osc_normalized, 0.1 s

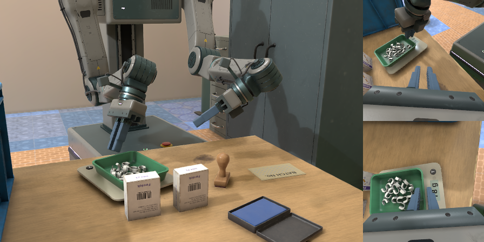R 521 -289 70, 19 -46 -86, -98 -11 -16, 15. L 588 -77 121, -42 -69 -59, -76 62 -17, 15. Camera 1373 -608 390, -82 50 -27, 52 85 0

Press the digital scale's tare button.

[-0.019, -0.061, 0.009, 0.096, 0.043, 0.017, 1.00, 0.000, 0.000, 0.000, 0.000, 0.000, 0.000, 0.73]
